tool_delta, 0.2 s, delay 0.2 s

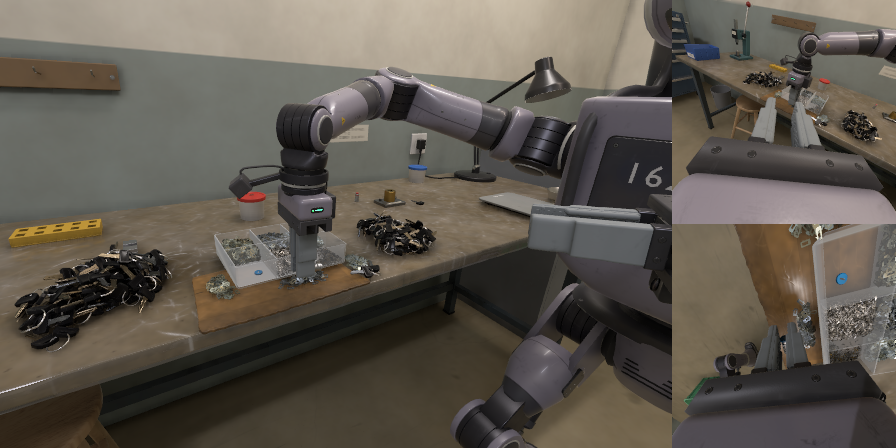R -44 249 468, -2 100 1, -46 -1 89, 13. L 184 98 269, -87 9 49, 49 1 87, 25. Camera 303, 1 35 94, 100 -3 0

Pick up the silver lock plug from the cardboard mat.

R486437427500500541487 L500500501
